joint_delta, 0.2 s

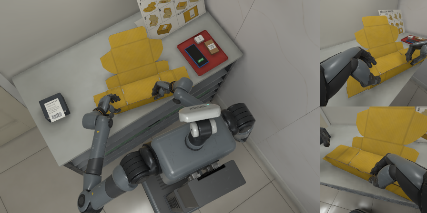R joints -9 20 -32 122 20 -63 49, 432 -38 60, -18 56 -81, 98 2 -20, 0, tips 17 37 123, 24 51 124, 6 51 123, -13 51 119. L joints -11 51 -16 128 60 -45 27, 452 169 118, -11 -57 -81, -97 22 -3, 39, tips 17 -19 123, 26 -74 125, 6 -74 124, -15 -75 121. Torso joints 724. Base. Camera -85 245 1572, 28 -18 -94, -44 -90 4

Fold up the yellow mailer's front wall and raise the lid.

R501500502494507502498500t503528487i500492497m500491496r500499499 L501499499500496498503501t500500500i500500500m500500500r500500500 B500500500
